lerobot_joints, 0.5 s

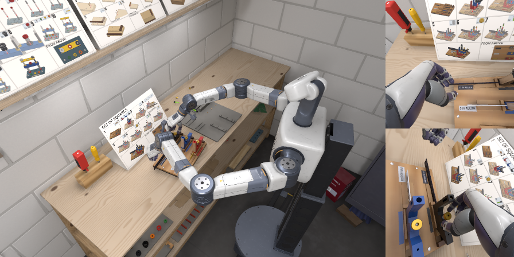R joints 79 24 -85 66 82 -50 -3, 697 -61 93, 0 0 -100, 71 70 0, 14, tips 15 27 124, 16 67 125, 7 43 74, -10 40 66, -21 39 60. L joints 86 36 -87 76 76 -62 67, 690 153 147, -13 -40 -91, -94 -25 24, 18, tips 15 -31 124, 21 -64 125, 4 -63 125, -12 -64 122, -27 -66 110. Torso joints 728. Base. Camera 172 970 1253, 26 -67 -70, -93 -36 -1
{"right_j1.pos": 79.3, "right_j2.pos": 24.0, "right_j3.pos": -85.1, "right_j4.pos": 66.5, "right_j5.pos": 82.2, "right_j6.pos": -49.5, "right_j7.pos": -2.6, "right_grip.pos": 14, "right_thumb_x.pos": 15.3, "right_thumb_y.pos": 26.6, "right_thumb_z.pos": 124.3, "right_index_x.pos": 15.6, "right_index_y.pos": 67.0, "right_index_z.pos": 125.2, "right_middle_x.pos": 6.5, "right_middle_y.pos": 43.4, "right_middle_z.pos": 74.1, "right_ring_x.pos": -9.6, "right_ring_y.pos": 40.1, "right_ring_z.pos": 66.0, "right_little_x.pos": -21.1, "right_little_y.pos": 38.7, "right_little_z.pos": 59.7, "left_j1.pos": 85.9, "left_j2.pos": 36.1, "left_j3.pos": -87.4, "left_j4.pos": 76.5, "left_j5.pos": 75.7, "left_j6.pos": -62.1, "left_j7.pos": 67.2, "left_grip.pos": 19, "left_thumb_x.pos": 14.8, "left_thumb_y.pos": -30.6, "left_thumb_z.pos": 124.2, "left_index_x.pos": 20.8, "left_index_y.pos": -63.6, "left_index_z.pos": 125.4, "left_middle_x.pos": 3.6, "left_middle_y.pos": -63.4, "left_middle_z.pos": 125.1, "left_ring_x.pos": -12.2, "left_ring_y.pos": -63.6, "left_ring_z.pos": 121.9, "left_little_x.pos": -27.2, "left_little_y.pos": -65.8, "left_little_z.pos": 109.7, "t1.pos": 728.2, "forward.pos": 0.0, "left.pos": 0.0, "turn_left.pos": 0.0}

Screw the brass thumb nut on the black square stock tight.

{"right_j1.pos": 79.2, "right_j2.pos": 24.2, "right_j3.pos": -85.3, "right_j4.pos": 67.0, "right_j5.pos": 81.6, "right_j6.pos": -49.4, "right_j7.pos": -1.5, "right_grip.pos": 7, "right_thumb_x.pos": 15.3, "right_thumb_y.pos": 31.6, "right_thumb_z.pos": 124.3, "right_index_x.pos": 15.6, "right_index_y.pos": 63.0, "right_index_z.pos": 125.2, "right_middle_x.pos": 6.5, "right_middle_y.pos": 43.1, "right_middle_z.pos": 73.9, "right_ring_x.pos": -9.7, "right_ring_y.pos": 40.3, "right_ring_z.pos": 65.5, "right_little_x.pos": -21.3, "right_little_y.pos": 39.2, "right_little_z.pos": 59.3, "left_j1.pos": 85.9, "left_j2.pos": 36.2, "left_j3.pos": -87.4, "left_j4.pos": 76.5, "left_j5.pos": 75.7, "left_j6.pos": -62.1, "left_j7.pos": 67.2, "left_grip.pos": 19, "left_thumb_x.pos": 14.8, "left_thumb_y.pos": -30.6, "left_thumb_z.pos": 124.2, "left_index_x.pos": 20.8, "left_index_y.pos": -64.4, "left_index_z.pos": 125.1, "left_middle_x.pos": 3.6, "left_middle_y.pos": -63.5, "left_middle_z.pos": 125.1, "left_ring_x.pos": -12.1, "left_ring_y.pos": -63.6, "left_ring_z.pos": 121.9, "left_little_x.pos": -27.2, "left_little_y.pos": -66.0, "left_little_z.pos": 109.8, "t1.pos": 728.2, "forward.pos": 0.0, "left.pos": -0.1, "turn_left.pos": 0.0}
